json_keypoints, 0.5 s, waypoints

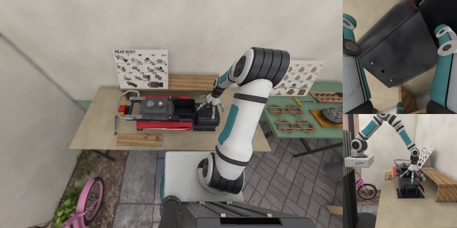R 559 -119 158, 1 1 -100, 100 0 1, 158, tips 0 -119 127, 102 -30 136, 68 94 130, -69 95 129, -103 -32 136. Base. Head 0 57. Camera 13 187 906, 54 0 -84, 0 -100 0
{"arm": {"points": [557.7, -120.5, 278.0, 470.4, -119.0, 156.7, 648.5, -119.4, 159.3], "thumb": [0.0, -118.6, 127.0], "index": [102.1, -30.3, 136.0], "middle": [68.2, 94.3, 129.9], "ring": [-68.8, 94.7, 129.5], "little": [-103.0, -31.9, 136.4]}, "base": [0.0, 0.0, 0.000], "head": [0.001, 0.996]}

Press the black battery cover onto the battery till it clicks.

{"arm": {"points": [544.3, -137.9, 289.9, 455.9, -137.1, 169.4, 634.0, -137.8, 170.5], "thumb": [0.0, -118.2, 127.1], "index": [97.7, -31.3, 139.9], "middle": [68.3, 94.9, 129.1], "ring": [-69.3, 95.3, 128.8], "little": [-102.1, -32.9, 136.3]}, "base": [0.0, -0.1, 0.000]}
